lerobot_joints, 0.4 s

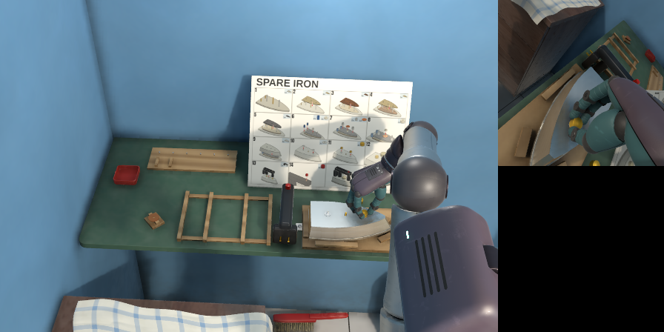R joints 41 26 -16 89 39 85 -127, 390 -271 921, 0 -2 -100, 50 86 -2, 9, tips 16 33 124, 25 56 126, 6 57 126, -10 43 56, -22 42 51. Torso joints 546. Base. Camera -202 623 2014, 56 -48 -67, -66 -75 0
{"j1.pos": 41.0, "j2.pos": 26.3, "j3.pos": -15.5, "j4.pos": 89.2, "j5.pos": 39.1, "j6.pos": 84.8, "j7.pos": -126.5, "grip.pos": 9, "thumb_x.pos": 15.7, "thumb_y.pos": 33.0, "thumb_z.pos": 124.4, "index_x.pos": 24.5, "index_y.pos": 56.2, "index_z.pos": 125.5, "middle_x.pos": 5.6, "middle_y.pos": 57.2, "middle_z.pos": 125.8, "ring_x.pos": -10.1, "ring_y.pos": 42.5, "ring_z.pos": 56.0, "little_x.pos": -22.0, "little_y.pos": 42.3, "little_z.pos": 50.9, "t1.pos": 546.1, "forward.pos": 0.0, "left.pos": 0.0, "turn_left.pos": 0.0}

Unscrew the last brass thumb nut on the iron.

{"j1.pos": 39.5, "j2.pos": 35.5, "j3.pos": -9.1, "j4.pos": 74.5, "j5.pos": 21.1, "j6.pos": 104.0, "j7.pos": -154.7, "grip.pos": 0, "thumb_x.pos": 15.7, "thumb_y.pos": 34.1, "thumb_z.pos": 124.4, "index_x.pos": 24.5, "index_y.pos": 55.2, "index_z.pos": 125.5, "middle_x.pos": 5.6, "middle_y.pos": 56.2, "middle_z.pos": 125.8, "ring_x.pos": -10.6, "ring_y.pos": 42.1, "ring_z.pos": 56.5, "little_x.pos": -21.7, "little_y.pos": 42.3, "little_z.pos": 50.7, "t1.pos": 545.7, "forward.pos": 0.1, "left.pos": 0.0, "turn_left.pos": 0.0}
